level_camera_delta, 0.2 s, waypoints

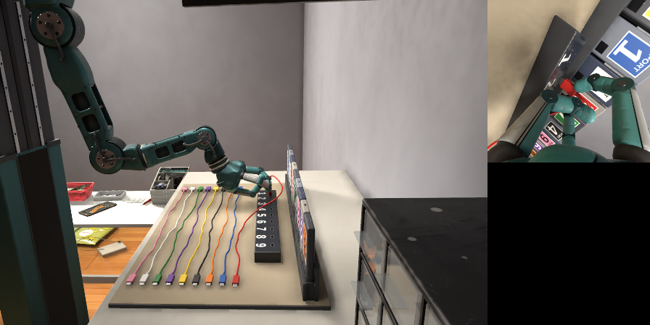R 65 379 1022, 91 42 -6, 42 -91 1, 26, tips 0 29 107, 15 9 137, -15 9 136. Base. Camera 436, -1 27 96, 100 3 0

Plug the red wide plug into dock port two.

R501501499500500500485t500500500i478487481m522488481 B500500500
